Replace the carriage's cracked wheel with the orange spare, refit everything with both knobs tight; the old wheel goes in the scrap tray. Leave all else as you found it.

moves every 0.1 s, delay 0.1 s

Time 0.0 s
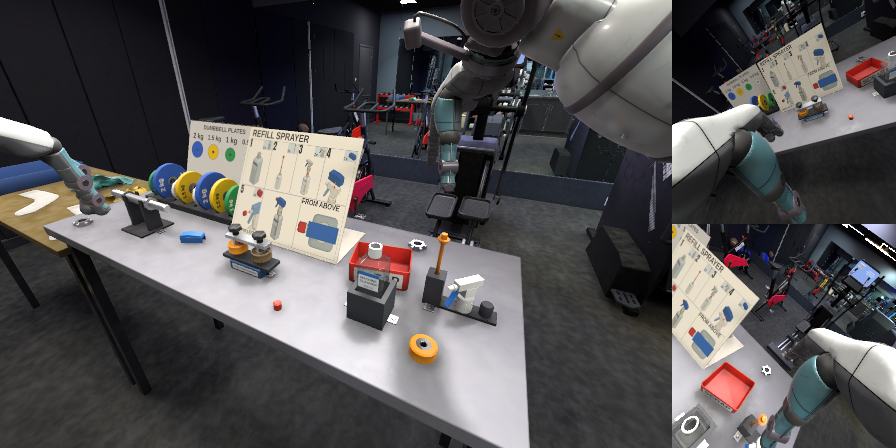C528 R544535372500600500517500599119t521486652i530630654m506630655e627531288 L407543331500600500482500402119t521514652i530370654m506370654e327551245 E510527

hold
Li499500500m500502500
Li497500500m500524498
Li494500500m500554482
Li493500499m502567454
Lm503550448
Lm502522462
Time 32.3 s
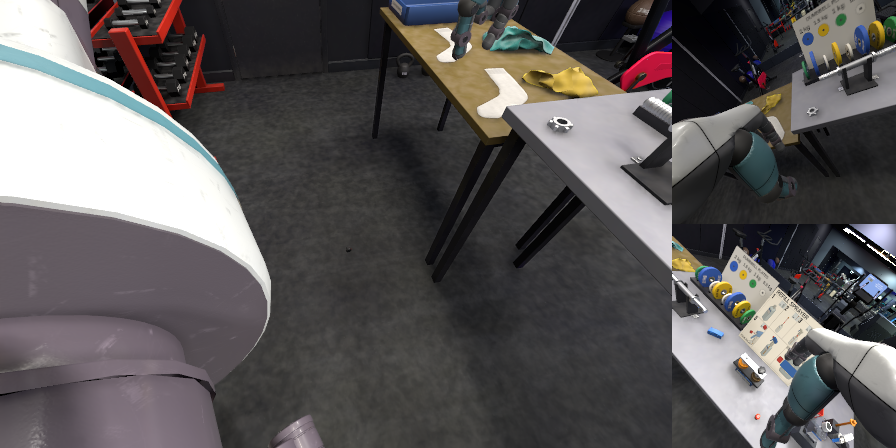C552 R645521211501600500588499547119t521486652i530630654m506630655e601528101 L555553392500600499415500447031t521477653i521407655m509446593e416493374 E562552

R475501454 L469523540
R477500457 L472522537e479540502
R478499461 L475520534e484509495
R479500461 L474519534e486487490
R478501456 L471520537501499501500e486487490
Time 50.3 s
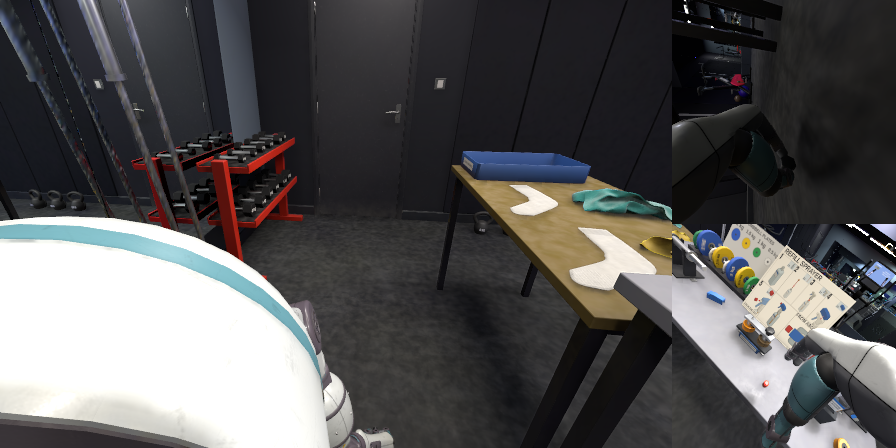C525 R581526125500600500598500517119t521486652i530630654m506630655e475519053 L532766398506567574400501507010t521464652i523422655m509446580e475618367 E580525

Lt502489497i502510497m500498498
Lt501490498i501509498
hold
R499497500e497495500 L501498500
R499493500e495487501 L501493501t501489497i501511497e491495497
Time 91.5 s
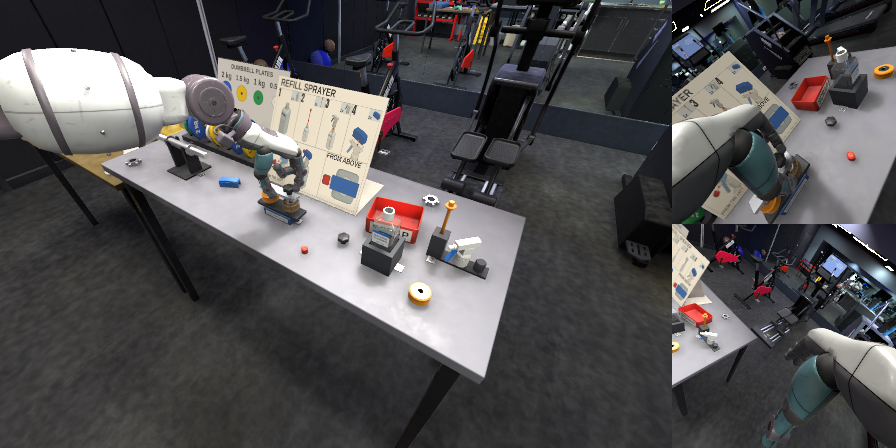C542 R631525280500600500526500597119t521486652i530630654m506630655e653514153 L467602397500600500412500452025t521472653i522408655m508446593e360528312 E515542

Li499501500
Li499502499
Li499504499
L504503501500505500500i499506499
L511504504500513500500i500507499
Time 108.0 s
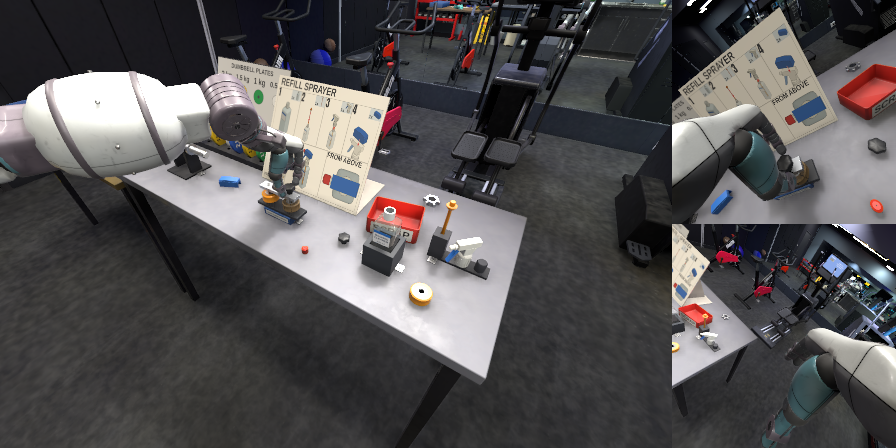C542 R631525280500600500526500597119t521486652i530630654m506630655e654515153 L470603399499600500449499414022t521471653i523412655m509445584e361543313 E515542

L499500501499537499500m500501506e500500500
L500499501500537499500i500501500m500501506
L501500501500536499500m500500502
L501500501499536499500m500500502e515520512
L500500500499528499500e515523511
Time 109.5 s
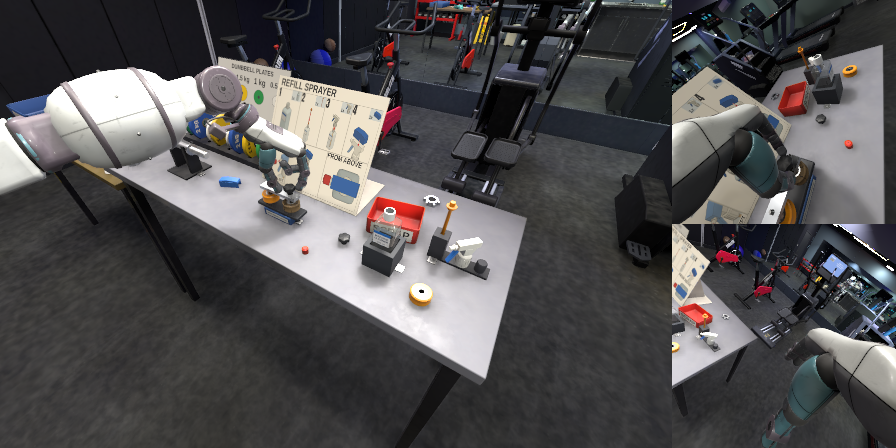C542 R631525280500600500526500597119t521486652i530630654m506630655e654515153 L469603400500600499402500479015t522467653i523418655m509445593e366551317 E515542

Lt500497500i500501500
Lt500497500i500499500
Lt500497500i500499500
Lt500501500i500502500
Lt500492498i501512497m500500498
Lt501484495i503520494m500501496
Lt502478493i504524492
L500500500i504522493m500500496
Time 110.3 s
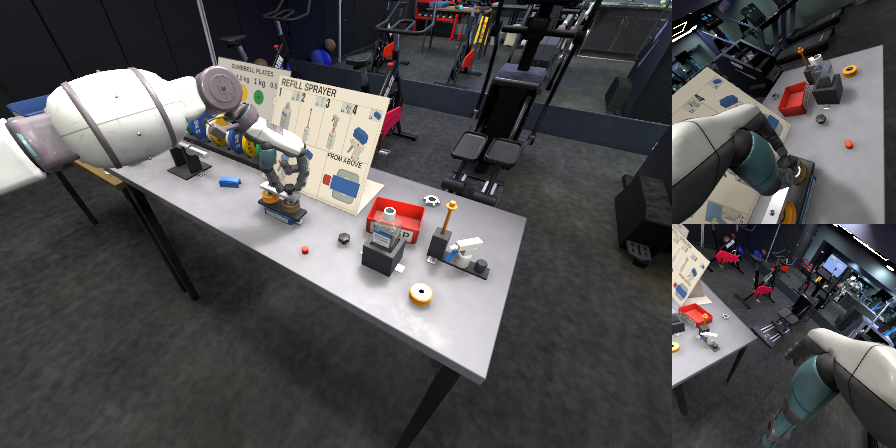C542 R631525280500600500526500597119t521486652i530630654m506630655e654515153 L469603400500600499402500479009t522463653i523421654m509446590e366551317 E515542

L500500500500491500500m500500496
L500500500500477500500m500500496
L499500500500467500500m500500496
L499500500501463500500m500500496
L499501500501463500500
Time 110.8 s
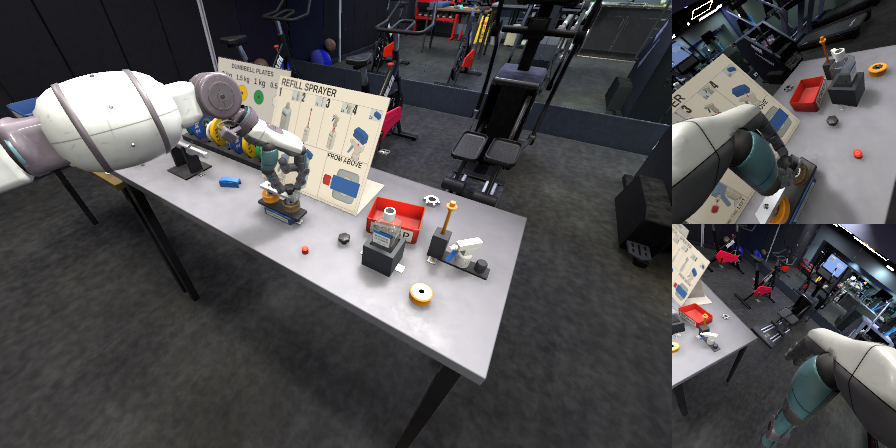C542 R631525280500600500526500597119t521486652i530630654m506630655e654515153 L469603400500600499415500448009t521462652i524421655m509446584e361549313 E515542

L499500500501463500500m500500496
L499500500500462500500
L499501500500460500500
L499500500500459501500t503480494m500499498
L499500500500456501500
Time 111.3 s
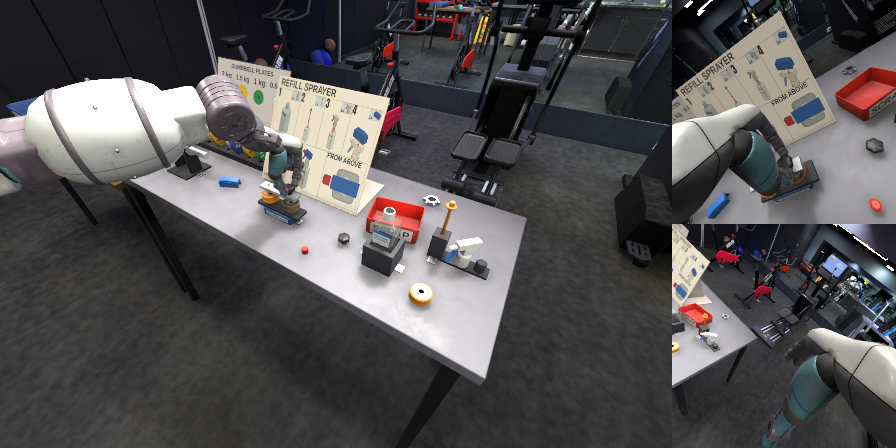C542 R631525280500600500526500597119t521486652i530630654m506630655e654515153 L469603400501600499467500406009t522462652i524421655m509446580e363549314 E515542

L500500500500451501500e528502524
L500499499500446501500
L500498499500443501500e548504534
L500498499500455502500
L500498499500477502500
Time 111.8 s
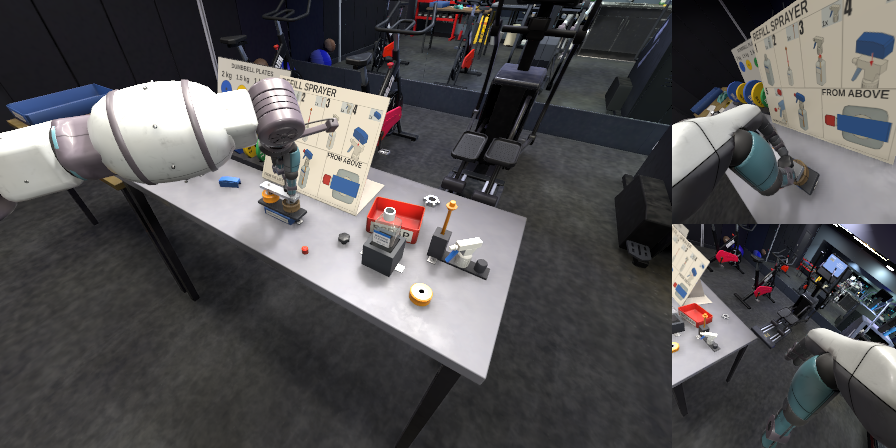C542 R631525280500600500526500597119t521486652i530630654m506630655e654515153 L469603399502600501554499416009t523463653i524421655m509445578e380552327 E515542

L500498499
L499498499499499501500
hold
L500498499
L500498499500496500500
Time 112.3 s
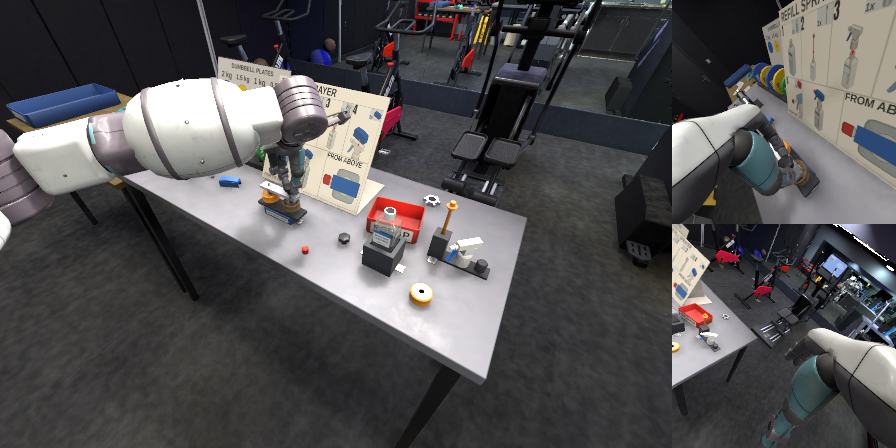C542 R631525280500600500526500597119t521486652i530630654m506630655e654515153 L470603399500600500563500423009t523463653i525421655m509445578e383552328 E515542

L501498500500489500500
L501498500500476500500e521489513
L502498500500461500500e534472520
L501498500500462500500e534468519
L501497500499478501500
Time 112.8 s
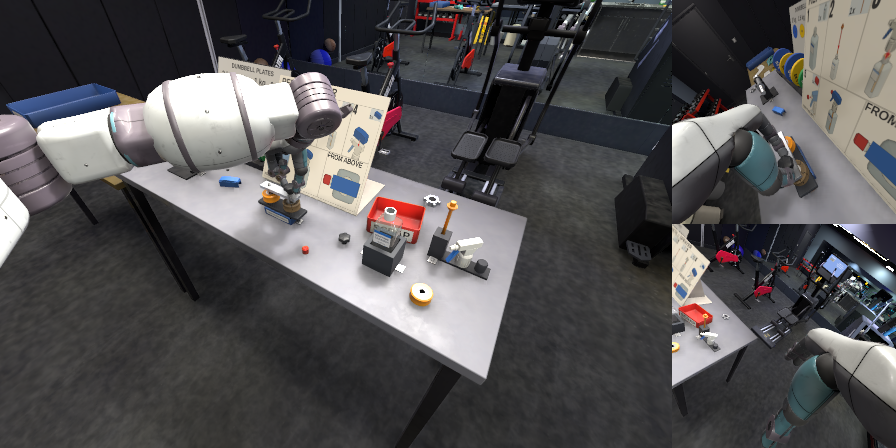C542 R631525280500600500526500597119t521486652i530630654m506630655e654515153 L470603400501600501585500447009t522463653i524421655m509445578e391548333 E515542

hold
hold
L500500499t503484496i502516495e500495500
L501501499500504500500t501494499i500505499e497488499
L501501500500520500500t499500500i500499500e484482493
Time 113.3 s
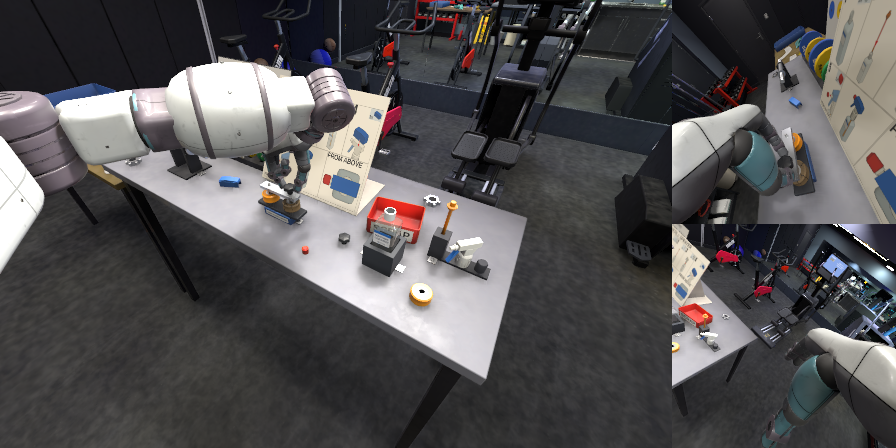C542 R631525280500600500526500597119t521486652i530630654m506630655e654515153 L470603400500600500594500465009t522463653i524421655m509445578e396543336 E515542

L500502500500537500500t500501500
L499501499500548500500i501500500e458491478
L499501499500551499500t500501500
L499501500500551499500t500503500i500498500
L499502500500551499500t500508500i499494500m500501504
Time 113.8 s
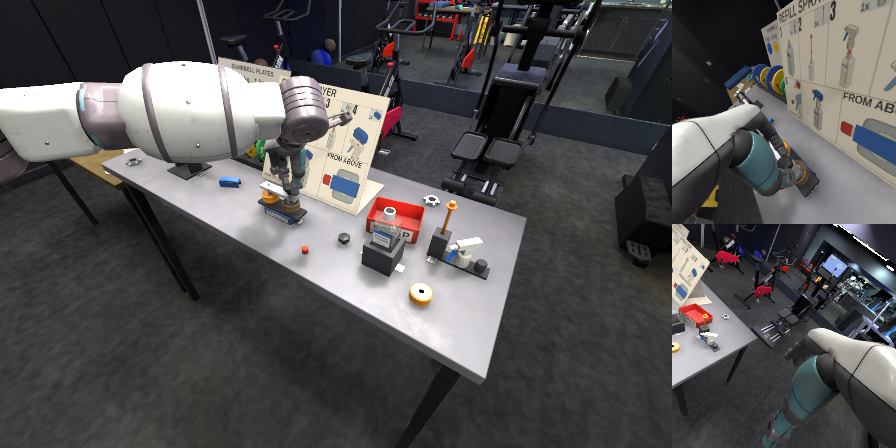C542 R631525280500600500526500597119t521486652i530630654m506630655e654515153 L470603400499600500547500412012t522464653i524418655m509445578e377537326 E515542

L499501500500551499500t500510500i498493499m500502508
L499501500500550498500t499506500m500501511
L499500500500546498500t500502500i499498500e473500477
L499500500500541498500t500499500m499499506
L499499501500538498500
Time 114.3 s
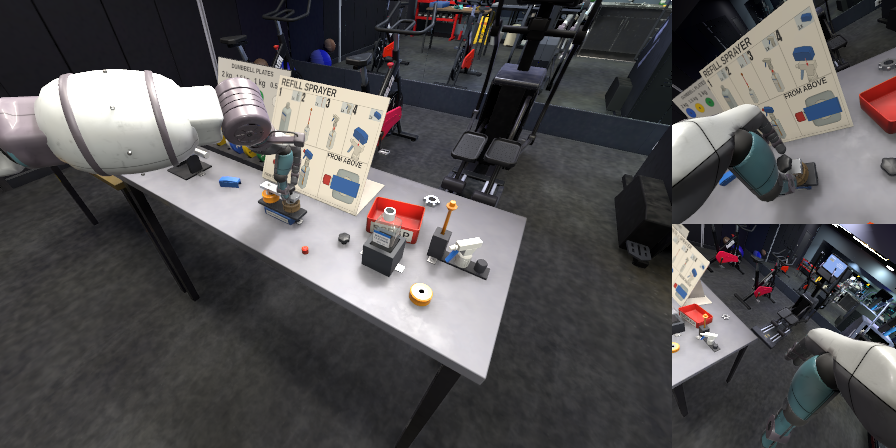C542 R631525280500600500526500597119t521486652i530630654m506630655e654515153 L470603399499600500464500407024t521473653i523411655m509446590e362538314 E515542

L500500501499537499500m500500503
L499500501499535499500
L500500500499535499500m500500501e502503502
L500500500499535499500
L501500500499535499500e512521510
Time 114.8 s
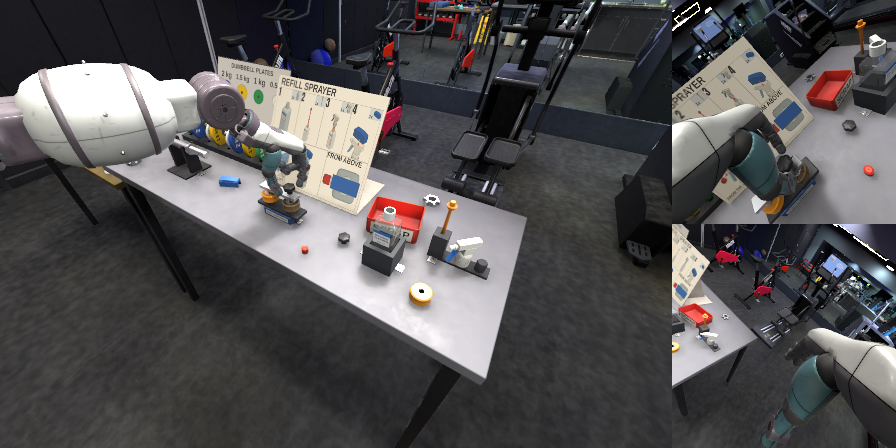C542 R631524280500600500526500597119t521486652i530630654m506630655e654515153 L470603399499600500416500446023t522472653i523411655m509446593e362540314 E515542

L501500501499531499500e514529511
L500502500499519499500
hold
hold
hold
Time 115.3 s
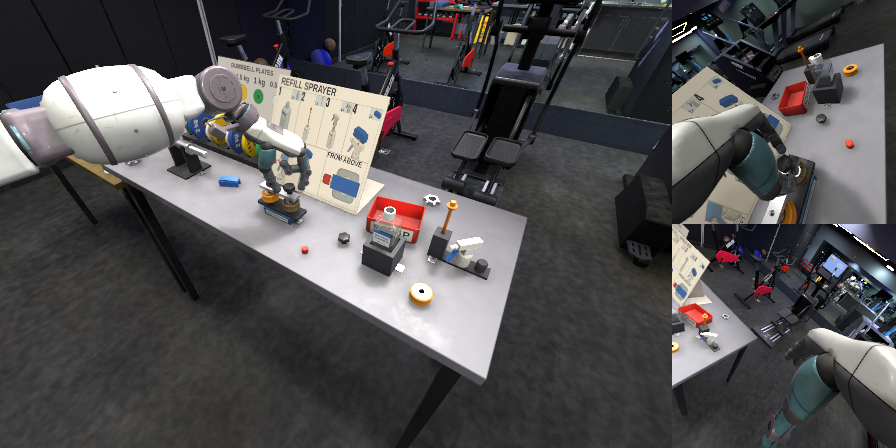C542 R631525280500600500526500597119t521486652i530630654m506630655e654515153 L470603399500600500402500479023t522472653i523411655m508446593e365547316 E515542

hold
hold
L500501501
hold
hold
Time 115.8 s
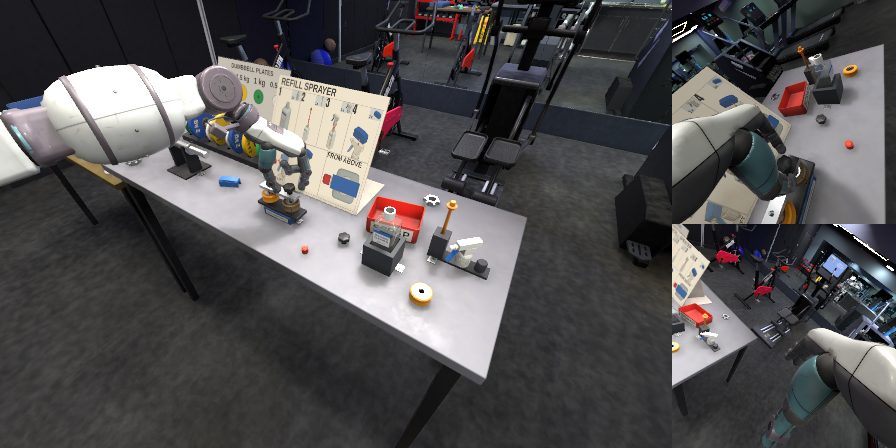C542 R631525280500600500526500597119t521486652i530630654m506630655e654515153 L470603399500600500402500479023t522472653i523411655m508446593e366547317 E515542

L500500500i500502500
Lt500497500i500505500
Lt500496500i500506500
Li501506500
Lt500497500i501506500
Lt500497500i501506500
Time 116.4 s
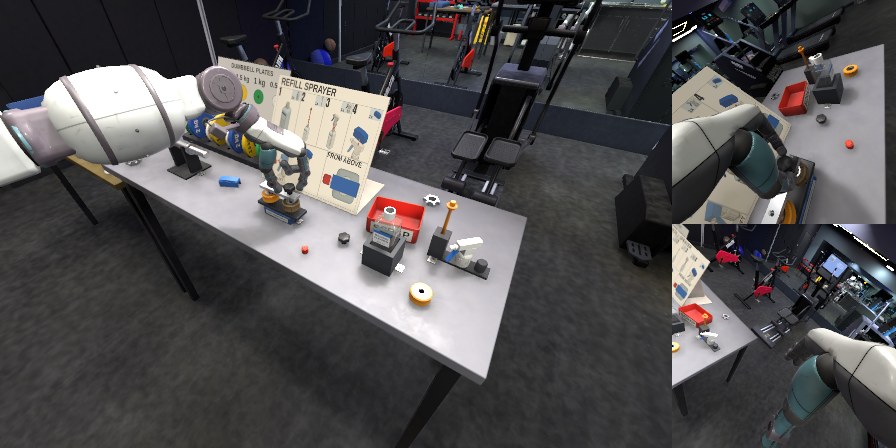C542 R631525280500600500526500597119t521486652i530630654m506630655e654515153 L470603400500600500402500479017t522469653i523417655m508446593e366547317 E515542

Li500506500
Lt500497500i500501499
Lt499500500
Lt500494499i501509498m500500499
Lt501486496i503518495m500500496
Lt502478494i504526492
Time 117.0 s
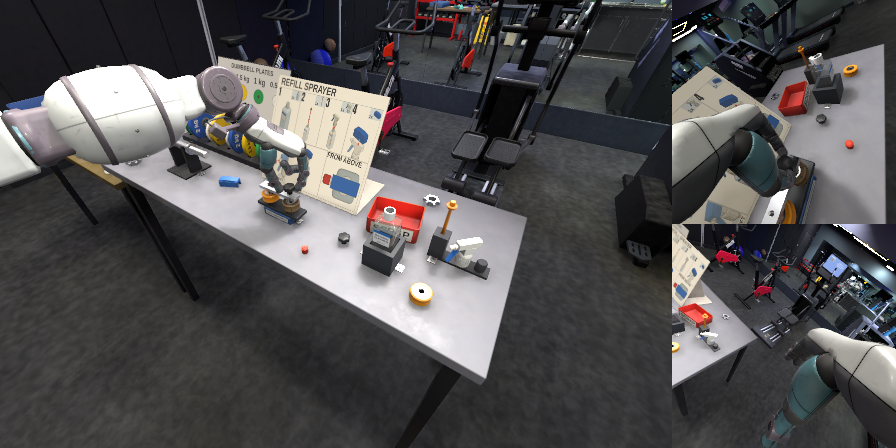C542 R631525280500600500526500597119t521486652i530630654m506630655e654515153 L470603400500600500402500479011t522465653i523421655m508446592e366547317 E515542

Lm500500496
L499500500500490500500t502479494m500500496
L499500500500476500500m500500496
L499500500500467500500m500500496
L498500500500464500500m500500496
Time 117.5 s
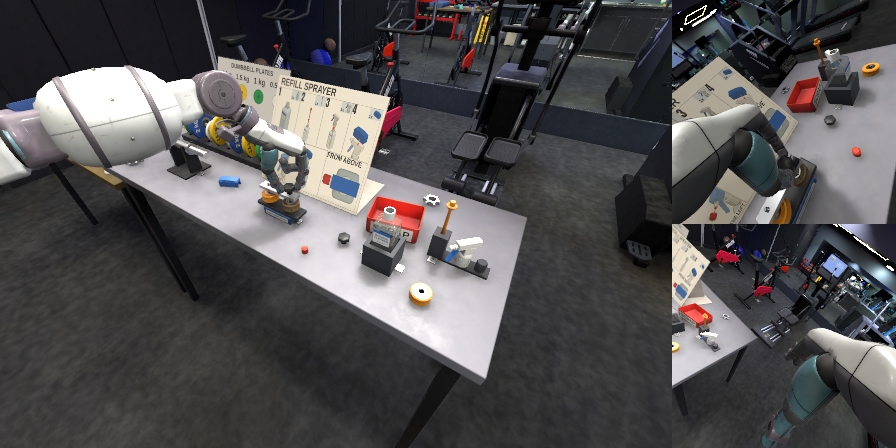C542 R631525280500600500526500597119t521486652i530630654m506630655e654515153 L470603400500600499412500453010t521465653i524423655m509446585e362546314 E515542

L499500500501464500500
L499500500501464500500m500500496
L499500500501463500500
L499500500500461500500
L499500499500459500500m500499498
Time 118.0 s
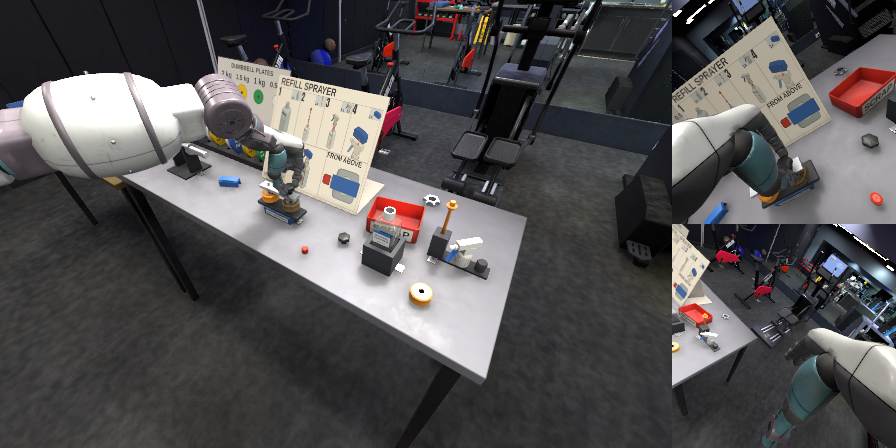C542 R631525280500600500526500597119t521486652i530630654m506630655e654515153 L470603400501600499458500409010t521465653i524423655m509446580e361545313 E515542

L499500499500456501500
L500499499500451501500
L500499499500446501500e539503530
L501498499500443501500
L501498499500453502500e543500529
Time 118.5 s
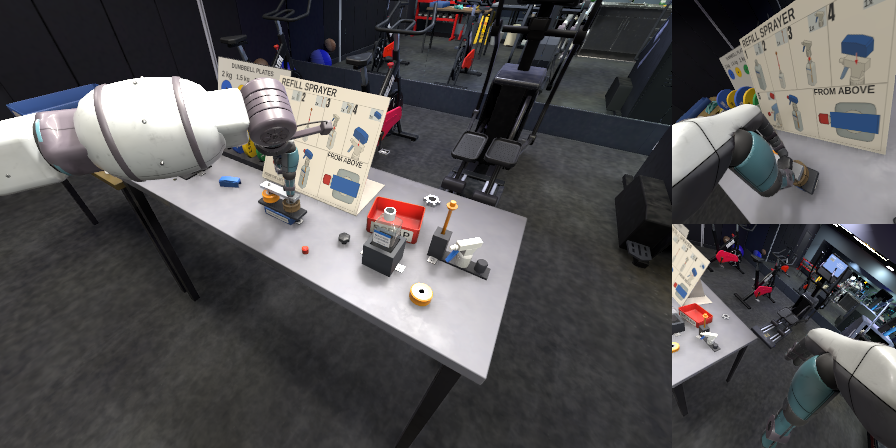C542 R631525280500600500526500597119t521486652i530630654m506630655e654515153 L470603400503600500544499410011t521465653i524423655m509445579e376548325 E515542

L501500499500474503500
L501500499
hold
L500499499
L501495499t504478494
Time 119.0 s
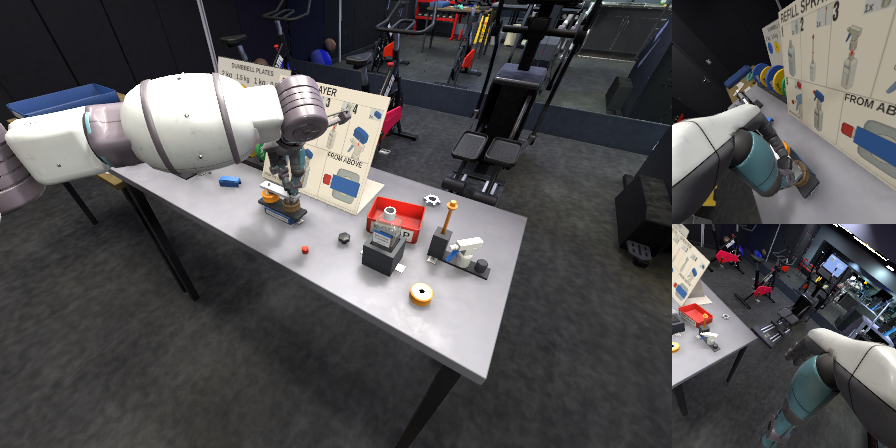C542 R631525280500600500526500597119t521486652i530630654m506630655e654515153 L470602400500600501563500422011t521465653i524423655m509445579e383547329 E515542

L502486499500501500500
L504480498500504500500
L507480496499511500500
L510486493499516500500
L512492493500518500500
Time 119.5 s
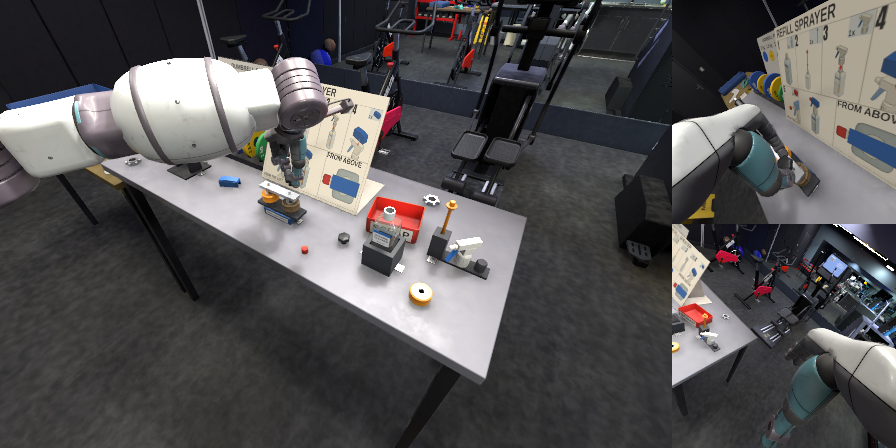C542 R631525280500600500526500597119t521486652i530630654m506630655e654515153 L473595398500600500552500415011t521465653i524423655m509445579e381544328 E515542

L513497493500519500500e490496494
L514499493500519500500e490496494
L514499493500519499500
L513501493500519499500
L513501494500518499500
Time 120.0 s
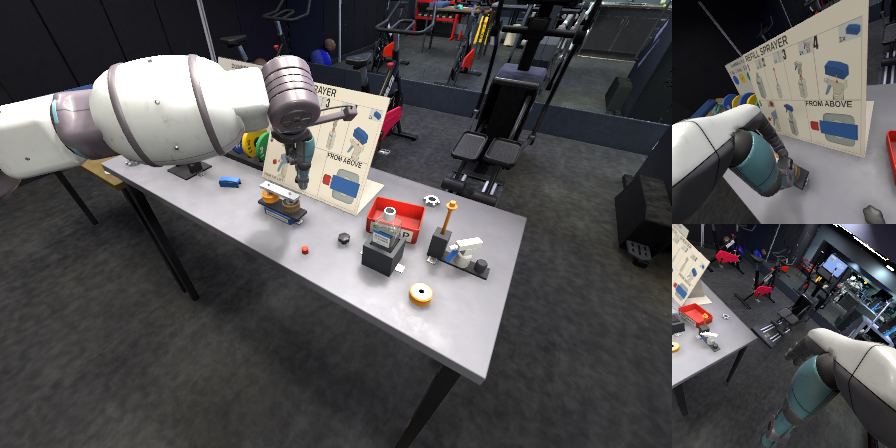C542 R631525280500600500526500597119t521486652i530630654m506630655e654515153 L479594395500600500524500403011t521465653i524423655m509445579e378544326 E515542

L513502494500518500500
L512503493500519500500
L511505494500519499500e492501494
L511507494500519499500e491499494
L510510495500519499500
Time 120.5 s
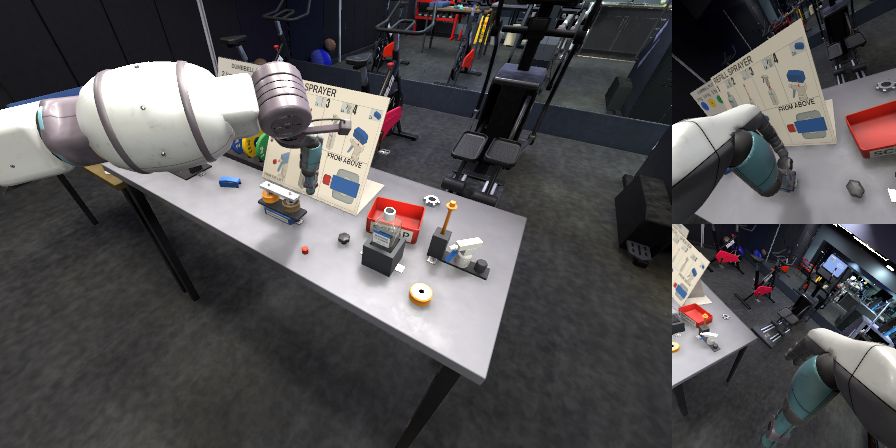C542 R631525280500600500526500597119t521486652i530630654m506630655e654515153 L485596392500600500491500400011t521465653i524423655m509445579e374545324 E515542

L509514495499519499500
L507519496499518499500
L505527498500518500500
L502536499500519500500
L501541500500519499500e493513493
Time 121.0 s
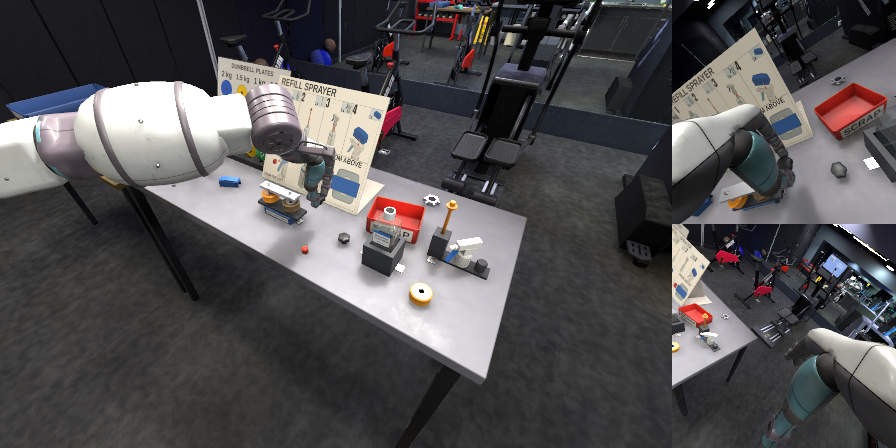C542 R631525280500600500526500597119t521486652i530630654m506630655e654515153 L489607390499600500455500411011t521465653i524423655m509445579e371549321 E515542

L500541500500518499500e494511494
L499536500500515499500
L499527500499511499500
L500517501499506499500
L500507501500503500500
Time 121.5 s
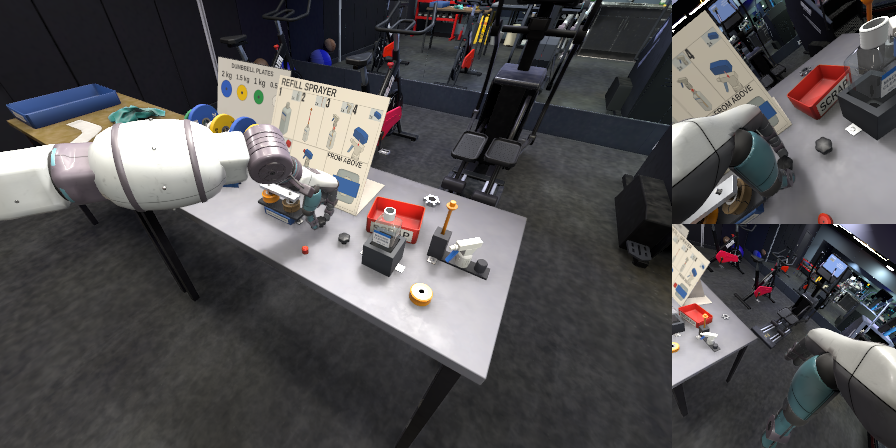C542 R631525280500600500526500597119t521486652i530630654m506630655e654515153 L489623390500600500435500424011t521465653i524423655m509445579e370554319 E515542

hold
hold
hold
Lt505478493i504523492
hold
L500502500
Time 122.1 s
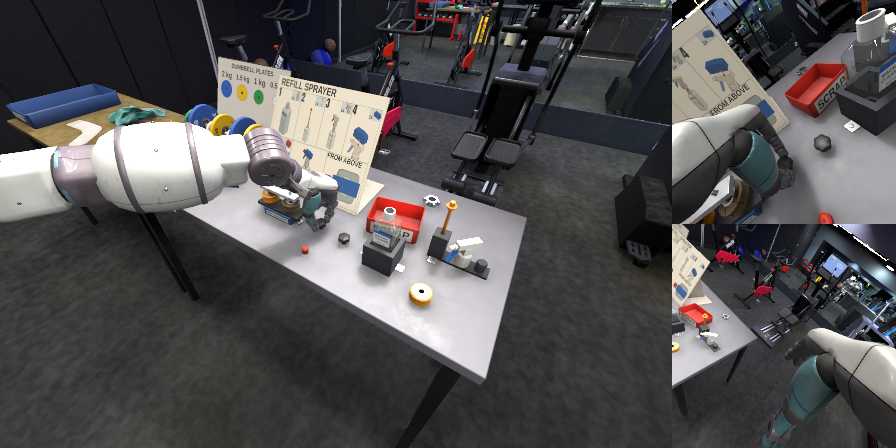C542 R631525280500600500526500597119t521486652i530630654m506630655e654515153 L489624390500600500435500424011t522465653i524423655m509445579e370554319 E515542

L500505500
L500506500
L500506500
L500506500
L500500500t501478493
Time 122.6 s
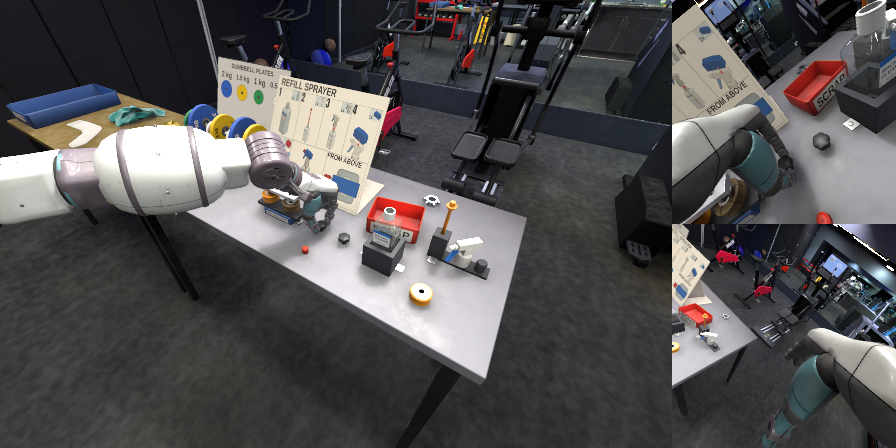C542 R631525280500600500526500597119t521486652i530630654m506630655e654515153 L489626390500600500435500424011t523465653i524423655m509445579e370555319 E515542

hold
hold
hold
hold
hold
Lt502480494i503521493
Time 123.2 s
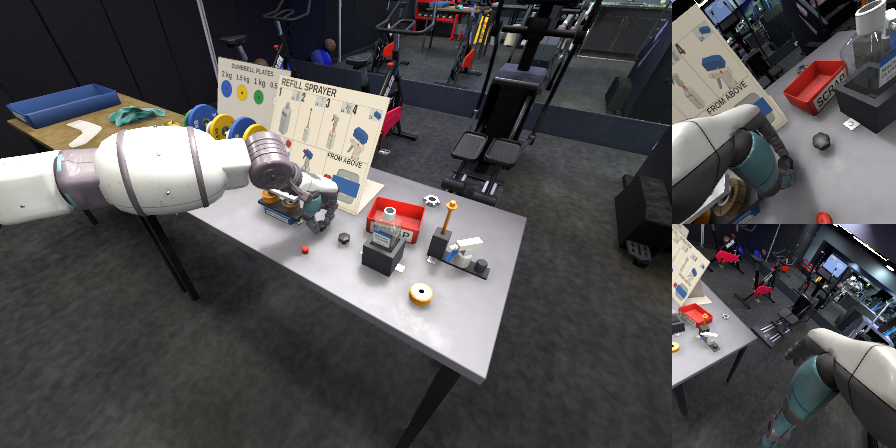C542 R631525280500600500526500597119t521486652i530630654m506630655e654515153 L489626390500600500435500424011t522465653i524423655m509445579e370555319 E515542

Lt501491498i501510498
Lt500501500i500499500
hold
Lt500501500
Li500500499
Lt500501500i500499500
Lt500505500i499494500m500500502
Lt499509500i498489500m500501507
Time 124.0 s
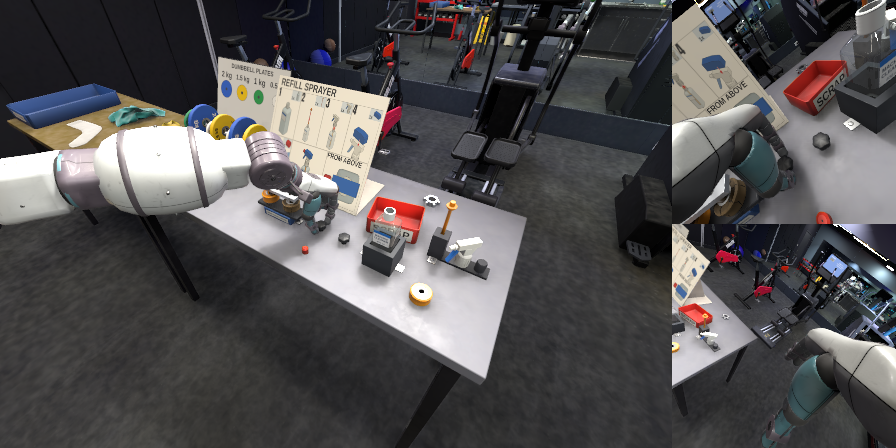C542 R631525280500600500526500597119t521486652i530630654m506630655e654515153 L489626390500600500435500424015t522468653i524420655m509445579e370555319 E515542

Lt499507500m500500507
Lt499503500i499496499m500500507
Lt500499500m500500507
Lt500498500i500501500m500500503
L500493500m500500503
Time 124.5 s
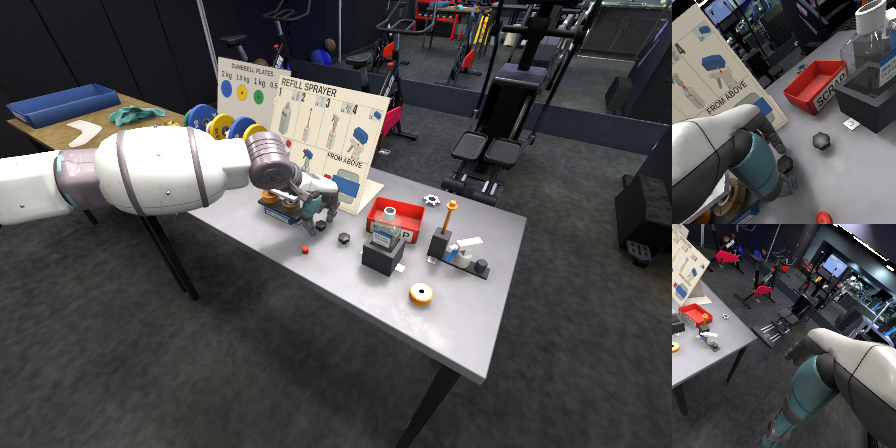C542 R631525280500600500526500597119t521486652i530630654m506630655e654515153 L489626390500600500435500424026t521475653i522411654m509445588e370555319 E515542

L500483499m500500503
L500468499m500500503
L500457499
L498448501e497479500
L495448503500499500500e496477499
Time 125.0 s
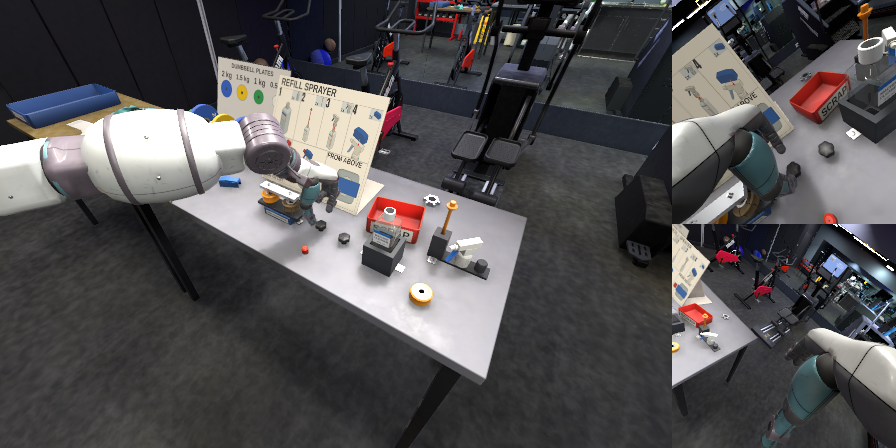C542 R631525280500600500526500597119t521486652i530630654m506630655e654515153 L489611390500600500435500424024t521473653i522411655m509446592e368549319 E515542

L484456510500498500500
L470470517499496500500
L458484523499495500500
L454494525500494500500e483496485
L456505525500494500500e486498487
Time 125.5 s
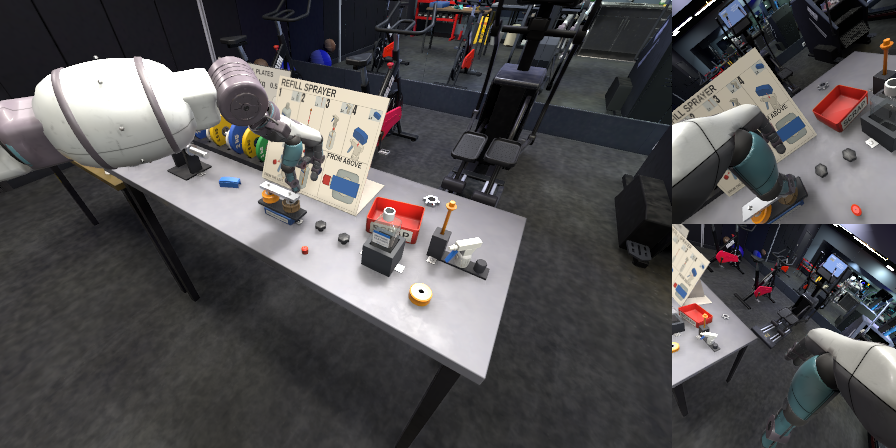C542 R631525280500600500526500597119t521486652i530630654m506630655e654515153 L478595396500600500439500421024t521473653i522411655m509446592e364544316 E515542

L461513523500495500500e487501488
L473519516500496500500
L486521508
L496514502
L499507500
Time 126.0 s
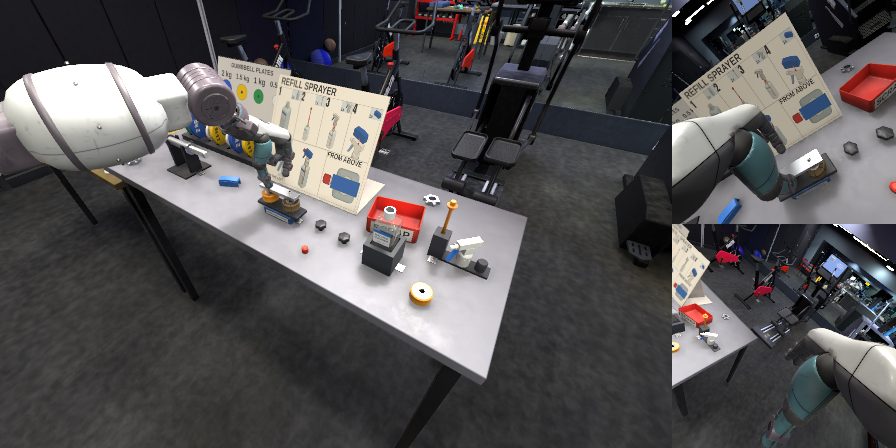C542 R631524280500600500526500597119t521486652i530630654m506630655e654515153 L461602405501600499445500416024t521473653i522411655m509446592e358545310 E515542

hold
hold
hold
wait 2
L501499500
hold
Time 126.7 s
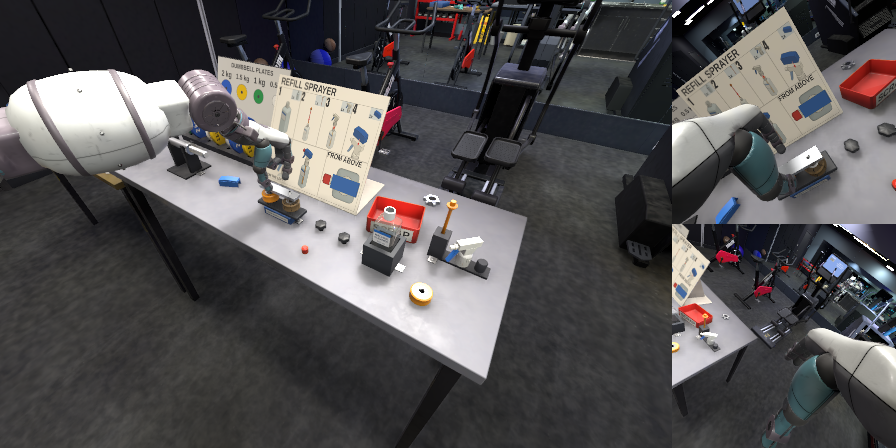C542 R631524280500600500526500597119t521486652i530630654m506630655e654515153 L461602405501600500445500416024t521473653i522411655m509446592e358545310 E515542

hold
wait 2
Lt500506501i500492501
Lt500519503i499478502
Lt500532501i499468500
Lt500533498i500469497
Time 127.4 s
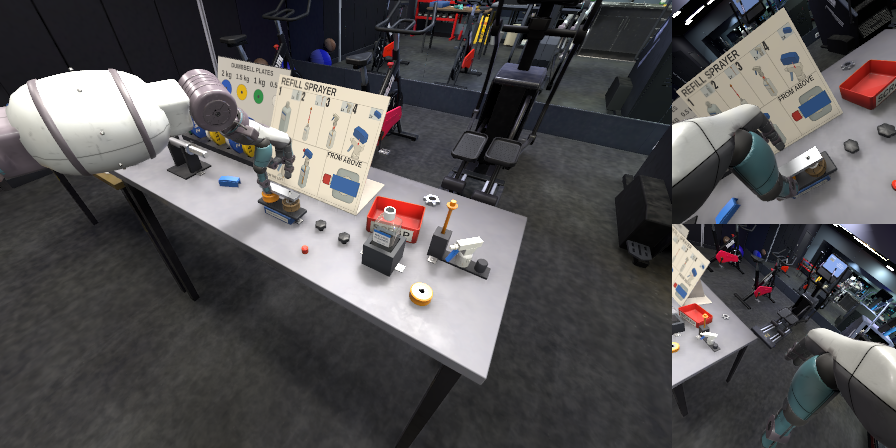C542 R631524280500600500526500597119t521486652i530630654m506630655e654515153 L462602405501600500445500416044t521485655i521396657m509445592e358545310 E515542

Lt500523496
hold
Li500496499
hold
L499502500t500498501i499503501
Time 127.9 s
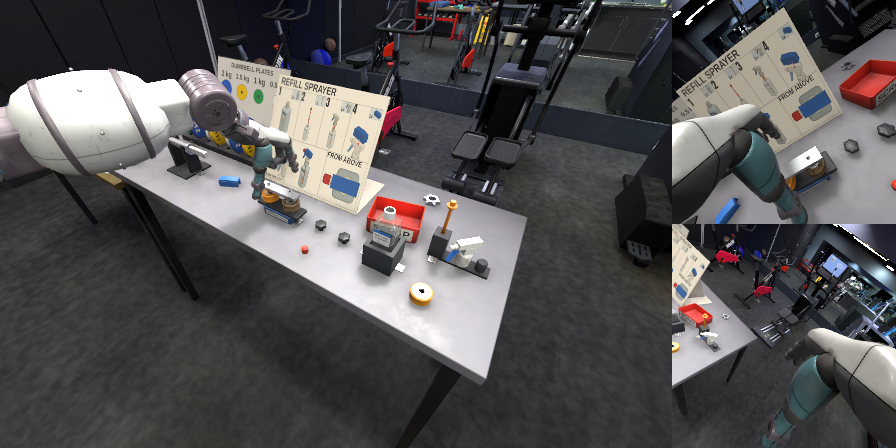C542 R631524280500600500526500597119t521486652i530630654m506630655e654515153 L462602405501600500445500416085t521514652i522371653m509445592e358545310 E515542

L499509500t500494502i500508502
L499516500t500491501i500511501
L499521500t500489501i500510501
L499522500t500489500i500508500
L500519500t500490500i500509500
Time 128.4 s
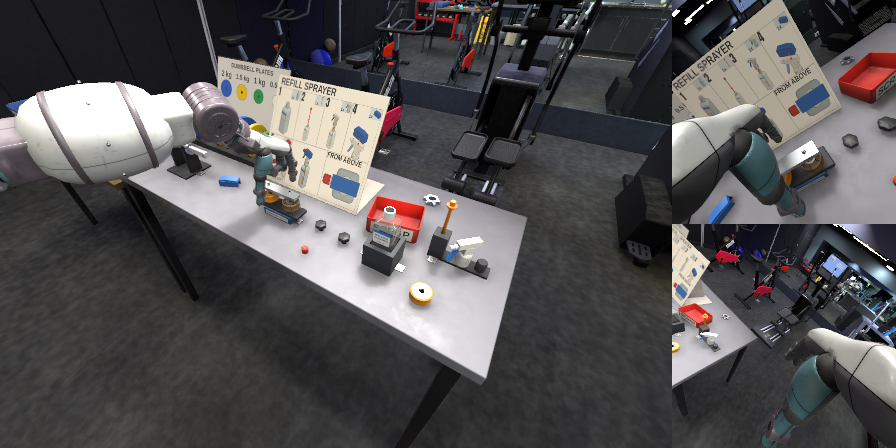C542 R631524280500600500526500597119t521486652i530630654m506630655e654515153 L461609405500600500445500416068t521503654i521383655m509445592e358547310 E515542

L500512500t500490500i500510500
L500506500t500490499i500511496
Lt500491495i501511490
Lt501490489i502510485
Lt502490485i503509485
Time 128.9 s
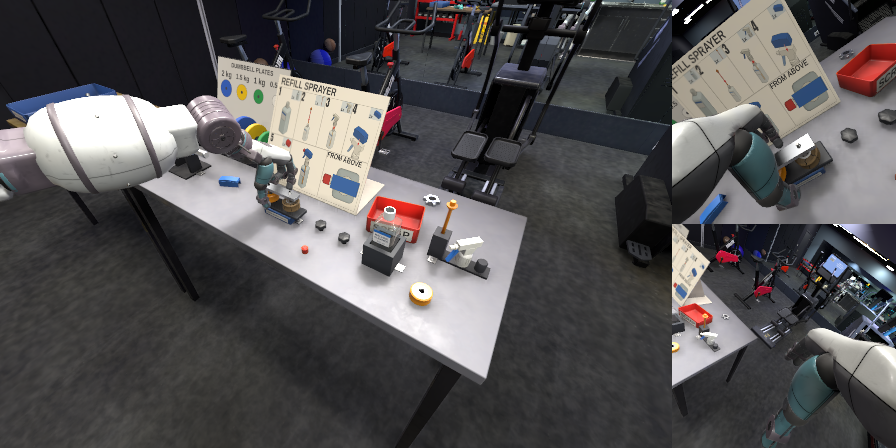C542 R631524280500600500526500597119t521486652i530630654m506630655e654515153 L461613405501600500445500416040t522485649i523403645m509445592e359549310 E515542

Lt502493488i502509490
Lt502494489i502509495
Lt501494494i501503499
Li500503500
hold
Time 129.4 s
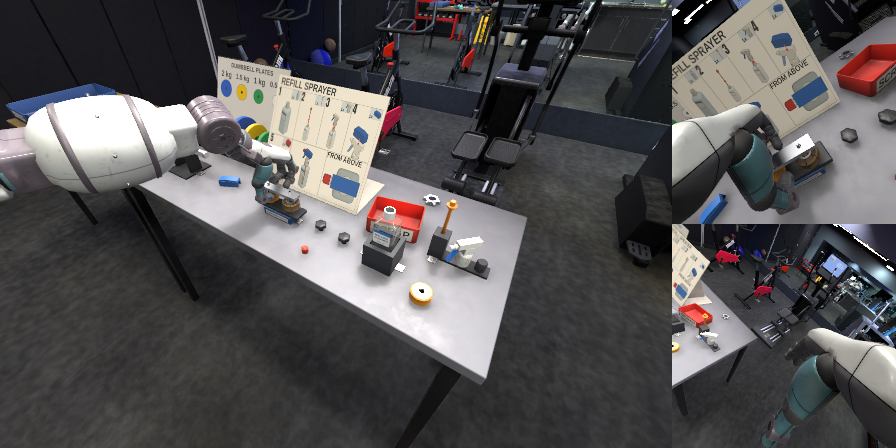C542 R631524280500600500526500597119t521486652i530630654m506630655e654515153 L461613405501600500445500416025t524474633i525413635m509445592e358549310 E515542

hold
Lt500497500
Lt500495500i501504500
Li501505500
Lt500496500i501505500
Lt500497500i501505500
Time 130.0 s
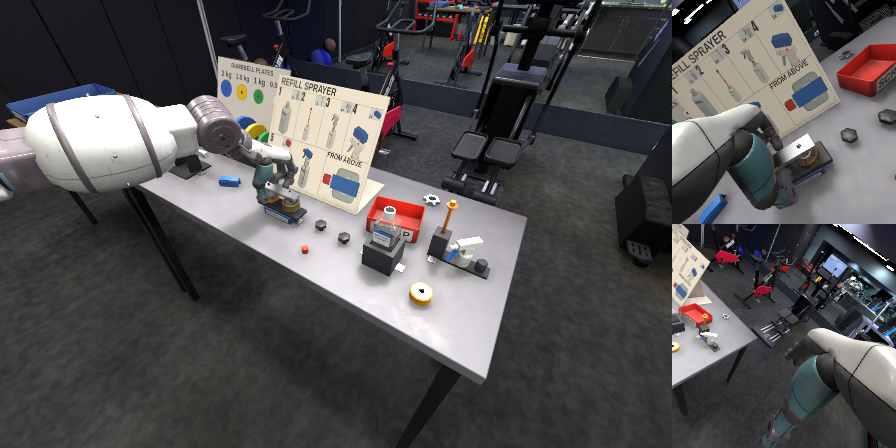C542 R631524280500600500526500597119t521486652i530630654m506630655e654515153 L461613405501600500445500416017t524469633i526418635m509445592e358549310 E515542

Lt500497500i501505500
Lt499497500i500505500
Lt499497500i499499500
Lt500499500
L500500500t501497498i501506497m500500499
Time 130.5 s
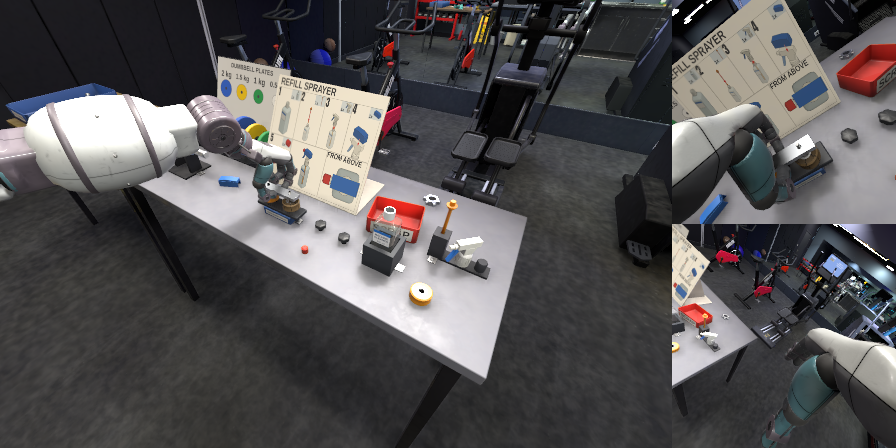C542 R631524280500600500526500597119t521486652i530630654m506630655e654515153 L461613405500600500445500416011t524465634i526421636m509445592e358549310 E515542

Lt501492496i502512495m500501496
Lt501488495i503516493
Li502513494m500500496
Lt501487495i502514494m500500496
Lm500500496
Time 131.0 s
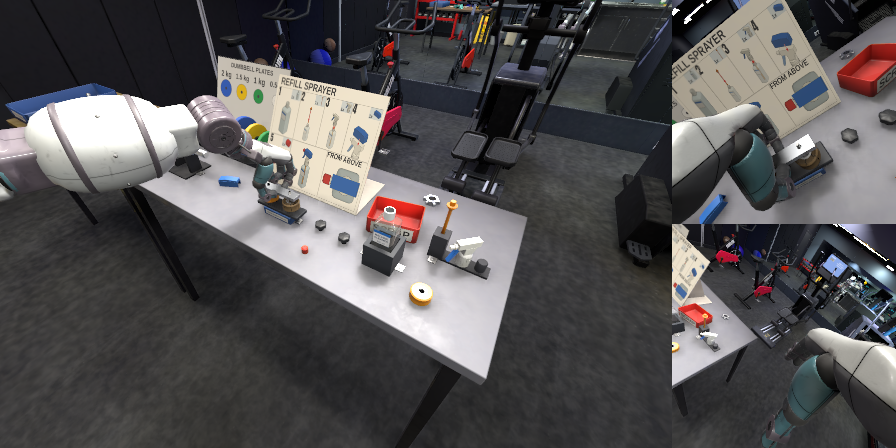C542 R631524280500600500526500597119t521486652i530630654m506630655e654515153 L461614405500600500445500416008t524464633i526424635m509446587e359549310 E515542

Lm500500496
Lm500500496
hold
L500495500i503514493m500500496
L500488500
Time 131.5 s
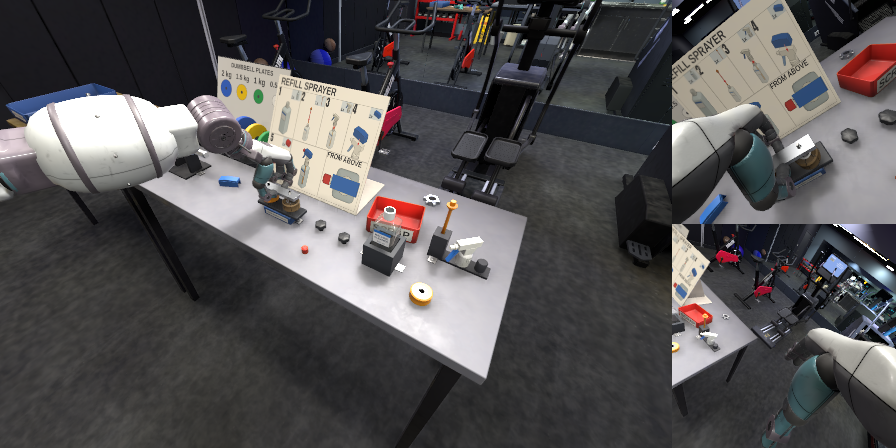C542 R631524280500600500526500597119t521486652i530630654m506630655e654515153 L461613405500600500445500416008t524463633i526424635m509446582e359549310 E515542

L500479499e499489500
L500472499m500498498e499487500
L506466495
L518463488500501500500
L531469481500502500500
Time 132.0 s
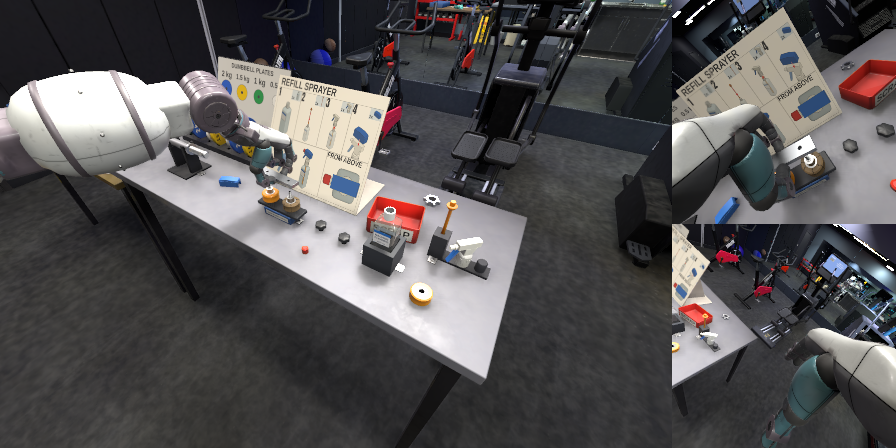C542 R631524280500600500526500597119t521486652i530630654m506630655e654515153 L464599403501600500445500417009t524463633i527424635m509444578e359544311 E515542

L541483476500503501500
L548495472500503501500e517498516
L550499471500503500500e519498517
L547505472499503500500e520501517
L542517474499504500500e520507516
